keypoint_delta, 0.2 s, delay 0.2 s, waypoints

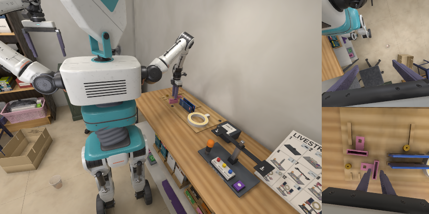R 163 638 1137, 0 100 0, 37 0 -93, 33. L -619 248 849, 0 100 0, -94 0 -33, 128. Base. Camera 720, 3 56 83, 100 -6 0

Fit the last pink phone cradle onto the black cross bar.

R498532498501499501501500501 L500500500 B500500500
